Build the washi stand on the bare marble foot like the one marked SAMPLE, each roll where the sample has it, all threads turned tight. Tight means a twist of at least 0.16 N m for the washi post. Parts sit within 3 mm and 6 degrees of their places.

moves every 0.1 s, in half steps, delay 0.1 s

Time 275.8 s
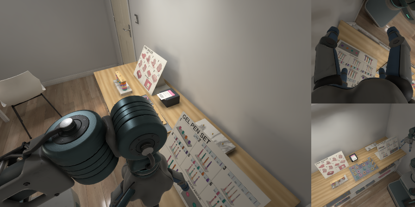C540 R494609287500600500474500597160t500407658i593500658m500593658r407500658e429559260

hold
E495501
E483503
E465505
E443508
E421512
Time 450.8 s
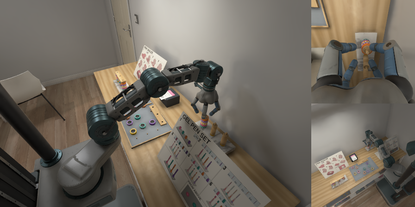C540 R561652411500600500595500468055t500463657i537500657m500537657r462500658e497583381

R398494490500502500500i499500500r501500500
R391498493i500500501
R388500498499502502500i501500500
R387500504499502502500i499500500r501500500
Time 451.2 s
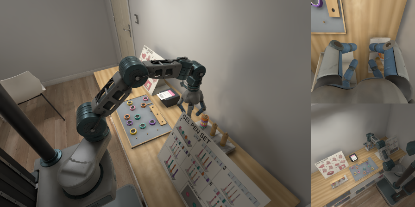C540 R540651409501600501595499468055t500463657i537500658m500537657r463500657e478570381

R387500512499502502500i499500500m500499500r501500500
R389504517499502502500r499500500
R390518523r499500500
R392534528499502502500e427488507
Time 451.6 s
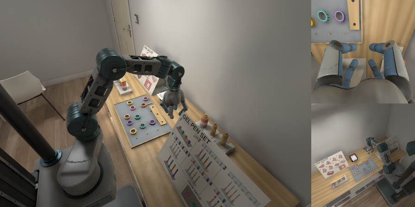C540 R520652411501600501594500466054t500464657i536500658m500537657r464500657e459562381

R393552533e437500513
R398566538e448510519
R412568537500502500500e464514523
R430560534
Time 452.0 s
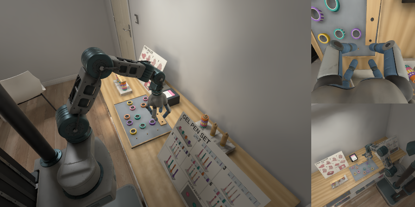C540 R495664418500600500594500465054t500464657i536500658m500536657r463500657e445561383

R455540523
R477522512
hold
hold
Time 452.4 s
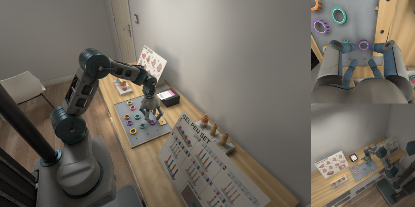C540 R487671423500600500593500465054t500464657i536500658m500536657r463500657e441563386

R500500500
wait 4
R501502503
R499506506
R495512509
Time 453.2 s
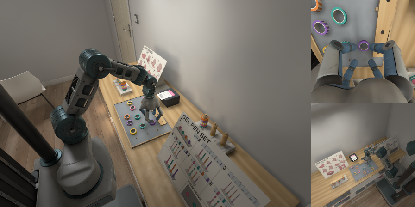C540 R487671423500600500594500465054t500464657i536500658m500536657r463500657e442563386

R495518509
R497528505
R499536502
R500542500
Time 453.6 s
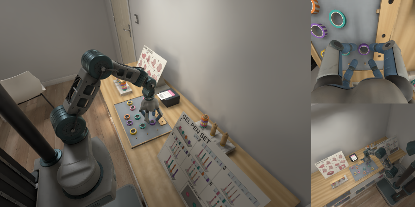C540 R486676424500600500594500465054t500464657i536500658m500536657r463500657e443565388

R500540500
R500528500
R500516500500500500500t500506500i494500500m500495500r506500500
Rt500501500i497500499m500499500r502500499
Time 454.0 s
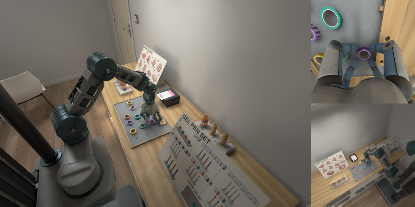C540 R486683425500600500594500465053t500464657i536500658m500536657r463500657e446568391

Rt500504499i492500498m500494499r507500498
Rt500505500i495500500m500496500r505500500
Rt500504501r503500501
Rt500504501i497500501m500497501r502500501
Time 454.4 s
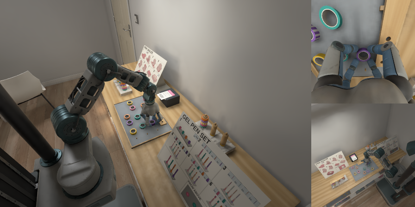C540 R486684424500600500594500465042t500470657i529500657m500531657r470500657e446569391

Rt500504500i497500500m500496500r504500500
Ri499500500m500496500r505500500
Ri497500499m500498499r503500499
Rt500505498i492500497m500493497r507500497
R500496500i491500497
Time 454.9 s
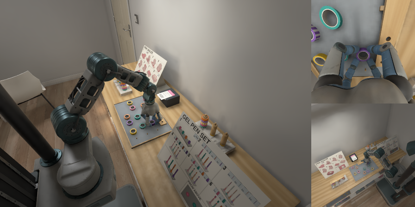C540 R486683424500600500594500465038t500472658i528500658m500529658r471500658e446569391

R500488500m500493497r507500497
R496468500
R490448501
R473442507500502500500t500505498
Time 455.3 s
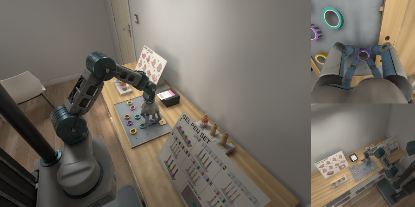C540 R486681424500600500594500465037t500473658i527500657m500529657r471500657e445567390

R445454515499504502500
R419474521499506502500i491500497m500492498r508500497
R403490525500508500500i491500496m500492497
R393498526500508500500t500506498m500491497r509500497
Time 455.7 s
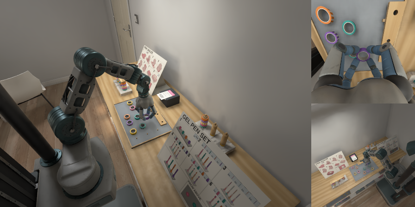C540 R476671427500600500593500462037t500473657i527500657m500529657r471500657e435561388

R390500527500508500500t500506497i489500495m500490496r510500496e432496498
R397500527499508502500
R412500521499506502500
R435500516i490500496
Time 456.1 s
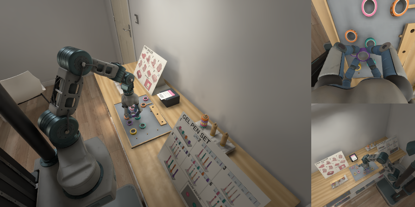C540 R454671433500600500590500457036t500473657i526500657m500529657r471500657e422560387

R463500509500502500500
R484498504
hold
R500500500
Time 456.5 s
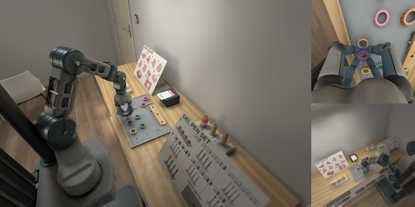C540 R444671435500600500589500455036t500473657i527500657m500528657r471500657e417559387

hold
hold
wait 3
R499502506
R496508511
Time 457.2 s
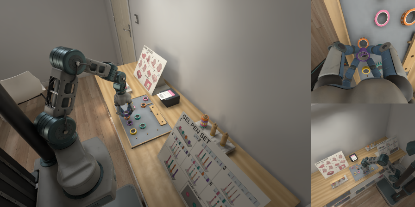C540 R444671435500600500589500455036t500473657i527500657m500528657r471500657e417559387

R495514518
R494520519
R498528512
R498536503
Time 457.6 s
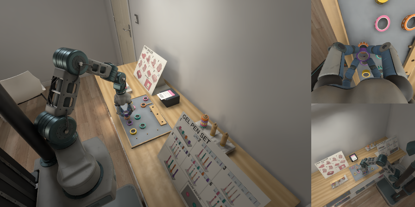C540 R443674438500600499589500455036t500473657i527500657m500528657r471500657e417561390

R500530500
R500518500t500504499i492501497m500492497r508501497
R500508500t500501500i497500499m500497499r503500499
Rt500499500i501500500m500501500r499500500
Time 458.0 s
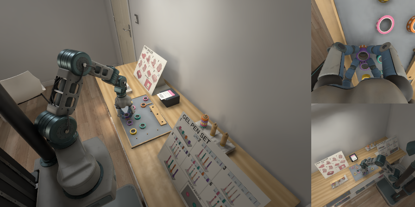C540 R443680439500600500589500455037t500473657i527500657m500529657r471500657e419564393

Rt500497500i503500500m500503500r497500500
Rt500495500i505500500m500505500r495500500
Rt500492500i509500500m500508500r492500500
Rt500494500i507500500m500505500r495500500
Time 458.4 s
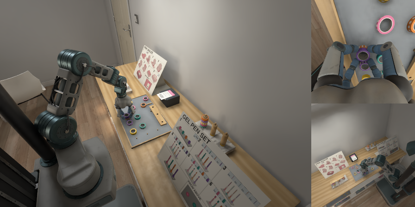C540 R443680439500600500589500455044t500469657i531500657m500532657r468500657e419564393

hold
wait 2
R500502500
R500508500
R500514500
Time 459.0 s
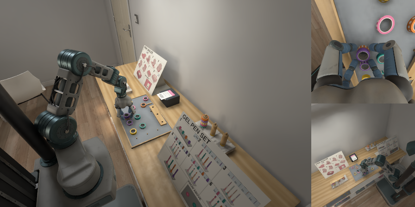C540 R443680439500600500589500455053t500464657i536500657m500536657r464500657e419564394

R500516500
R501516498t500505500i495500500m500495500r505500500
R501510498t500501500i498500500m500499500r501500500
R500504500t500504499i493500498m500494498r506500498
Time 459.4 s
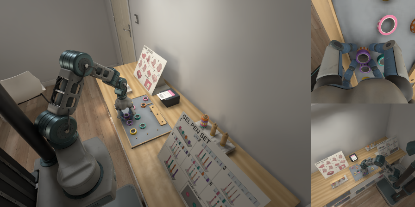C540 R443683439500600500589500455053t500464657i536500657m500536657r464500657e420566395

Rt500504500i495500500m500496500r504500500
hold
Rt500503501m500498501r502500501
Rt500504501i496500501m500497501r503500501
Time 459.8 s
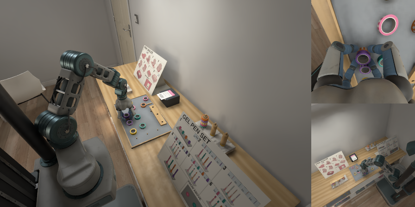C540 R443684439500600500589500455042t500470657i530500657m500530657r469500657e420566395

Rt500504500m500496500r504500500
Rt500501500i499500500m500499500r501500500
Rt500503498i495500498m500495498r505500498
R500496500t500506497i490500495m500491496r509500496
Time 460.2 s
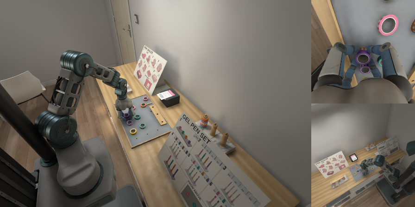C540 R443684439500600500589500455038t500472658i528500658m500529658r471500658e420566395

R500486500t500507497m500490496r510500496
R503468502
R507448508
R517442523
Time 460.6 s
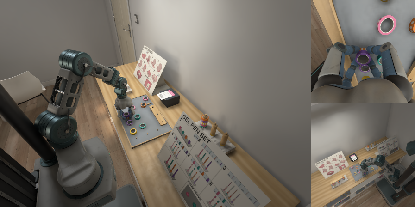C540 R443681439500600500589500455036t500473657i527500657m500528657r472500657e419564394

R531454546500498500500
R547474566500496500500
R556492583500494500500
R561498590500494500500
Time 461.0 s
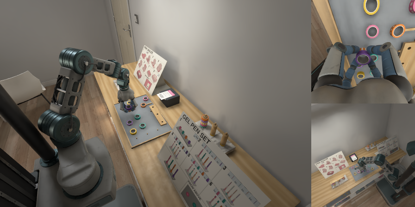C540 R449671448500600500590500456036t500473657i527500657m500528657r472500657e422564396

R564500594502494501500
R564500594502494501500
R565500592502492501500
R559500587
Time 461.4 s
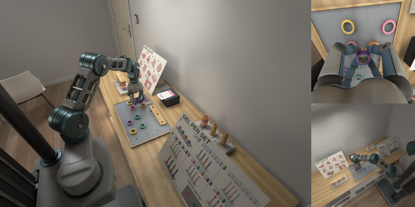C540 R462671467500600499592500460036t500473657i527500657m500528657r472500657e433575409

R551500575503496499500
R537500556503496499500
R522500533
R510498515
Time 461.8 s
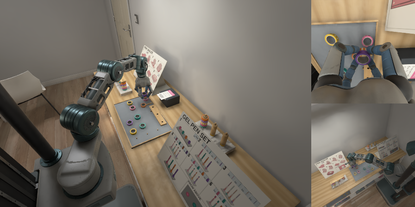C540 R472671482500600499593500464036t500473657i527500657m500528657r472500657e444588418

R502498504
hold
hold
hold
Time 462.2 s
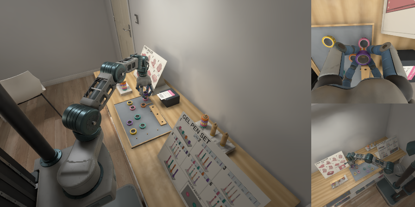C540 R473671484500600500593500464036t500473657i527500657m500528657r472500657e446590419

hold
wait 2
R499502506500498500500
R496506511500494500500
R495514518500492500500
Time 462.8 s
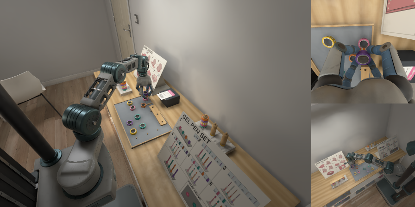C540 R473671485500600500594500465036t500473657i527500657m500528657r472500657e446590419

R493522521500492500500
R496530516
R499536506
R500528500e496520502
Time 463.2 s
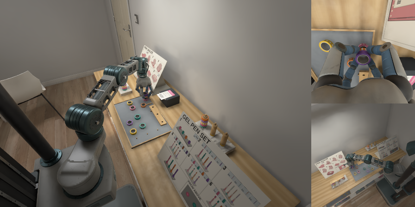C540 R472675488500600500595500469036t500473657i527500657m500528657r472500657e447596422

R498518499t500504498i493500497m500493497r507500497
R500508500t500501499i498500499m500498499r502500499
R500504500t500499500i501500500m500501500r499500500
Rt500497500i503500500m500503500r497500500
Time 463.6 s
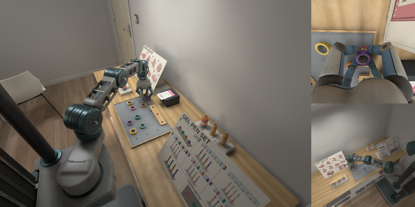C540 R472680488500600500595500469036t500473657i527500657m500528657r472500657e446599422

Rt500495500i505500500m500505500r495500500
Rt500492500i508500500m500508500r492500500
Rm500506500r494500500
Rr497500500
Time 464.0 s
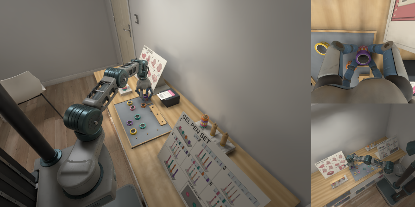C540 R472680488500600500595500469049t500466657i533500657m500534657r465500657e446599422

hold
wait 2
R500506500
R500514500
R500518500
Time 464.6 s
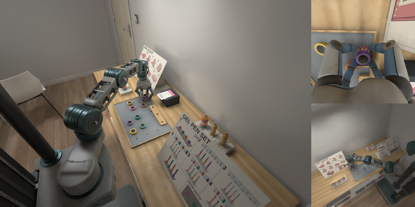C540 R472681488500600500595500469054t500464657i536500657m500537657r464500657e446599422

R500514500t500505500i495500500m500495500r505500500
R500508500t500511500i489500500m500489500r511500500
R500504500t500501500i499500500m500499500r501500500
Rt500503499i494500498m500493498r506500498
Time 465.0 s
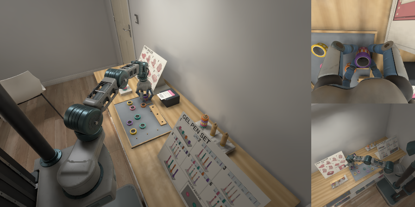C540 R472683488500600500595500469041t500470657i530500657m500531657r470500657e447601423

Rt500506498i489500496m500489496r511500496
hold
hold
hold
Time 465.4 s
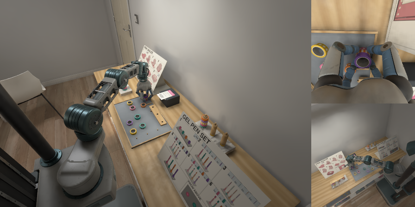C540 R472684488500600500595500469036t500472656i528500656m500527656r473500656e447601423

hold
R500492500
R501480498
R500458493
R500442484
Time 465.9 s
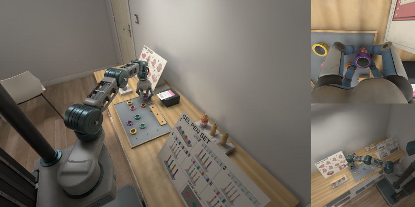C540 R472681488500600500595500469036t500472657i528500656m500527656r473500656e447600422

R501446462
R502462436498502499500
R500480412498504499500
R499492398500504500500
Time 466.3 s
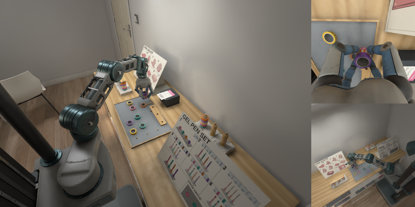C540 R472671479500600500595500468036t500472657i528500656m500527656r473500656e444587417

R501498390500506500500e472434436
R502500388e474446437
R500500387497504501500
R502500388497504501500
